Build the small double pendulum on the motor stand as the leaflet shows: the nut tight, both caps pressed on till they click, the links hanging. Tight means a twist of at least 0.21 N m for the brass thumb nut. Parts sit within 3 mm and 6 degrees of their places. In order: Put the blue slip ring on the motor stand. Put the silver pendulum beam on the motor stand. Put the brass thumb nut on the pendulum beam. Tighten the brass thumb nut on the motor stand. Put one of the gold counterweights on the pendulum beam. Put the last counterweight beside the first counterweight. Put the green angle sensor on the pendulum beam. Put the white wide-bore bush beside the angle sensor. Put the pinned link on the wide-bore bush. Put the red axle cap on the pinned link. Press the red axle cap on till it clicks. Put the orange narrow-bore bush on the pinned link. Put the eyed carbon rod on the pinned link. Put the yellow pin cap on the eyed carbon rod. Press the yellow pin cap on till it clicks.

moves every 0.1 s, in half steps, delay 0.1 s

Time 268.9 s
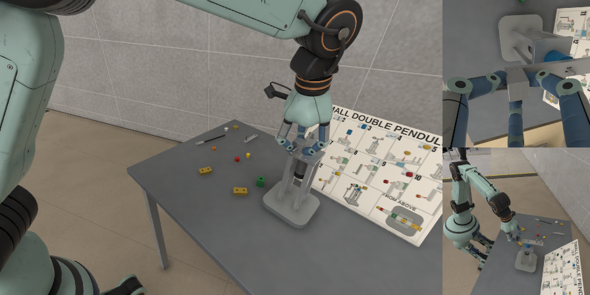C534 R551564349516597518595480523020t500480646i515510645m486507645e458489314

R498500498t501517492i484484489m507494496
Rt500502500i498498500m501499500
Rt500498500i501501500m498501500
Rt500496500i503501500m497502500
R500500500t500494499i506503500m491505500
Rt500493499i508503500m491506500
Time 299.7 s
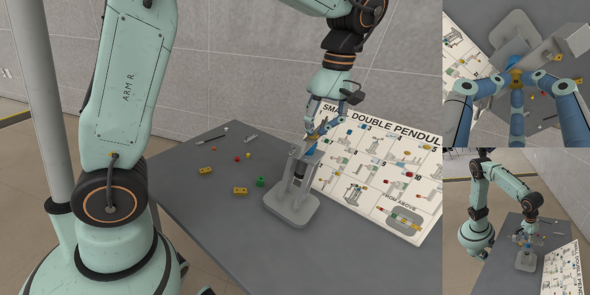C534 R565560365499600500413499549016t500485646i514507647m487509647e484482338

R502504500500622500500i499502500
R502506500500618500500m500497500
R500506500500622500500
R500504500500620500500i498502500
R500504500500620502500t500500501
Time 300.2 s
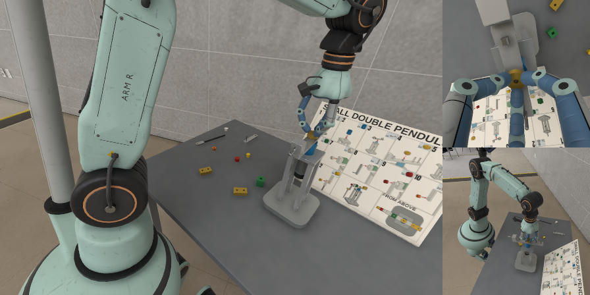C534 R565560365500600501506499600015t500485646i514507646m487509647e483482338

R500506500500620502500i498502500m499497500
R500506498500620500500i499501500m499496500
R500506498500620500500i500500501
R500506500500620500500i500499500
R500506500500622500500t500499500
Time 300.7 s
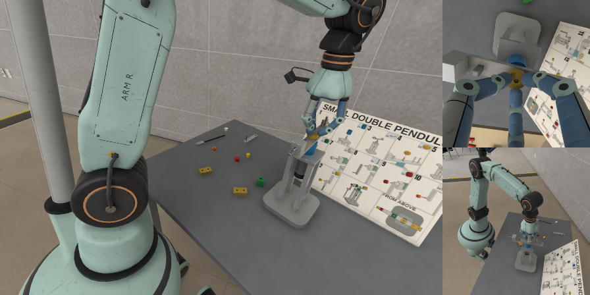C534 R565560365501600500592499540015t500485647i513509647m486507647e483482338

R500506500502620500500
R500506500502622500500t500499500
R500506500500622502500t500499500m499500500
R500506500500620502500m500501500
R500506500500618500500
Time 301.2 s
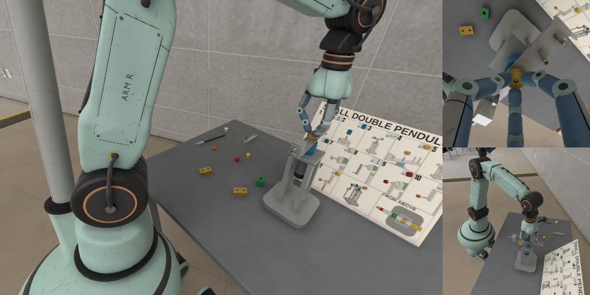C534 R565560365500600500575500434015t500485647i514508647m486506647e483482338

R500504500500620500500
R500504502500622500500m500501500
R500506500500620500500i499502500
R500506500500618500500
R500504500500620500500
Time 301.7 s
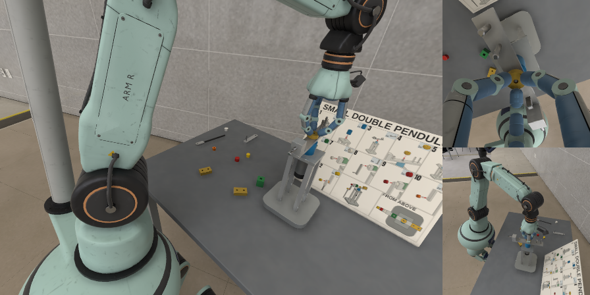C534 R565560365500600500475500403015t500484646i514507646m487508646e484482338

R500504500500614500500
R500504500500574500500m500499501
hold
Rt500499501i500502501
hold
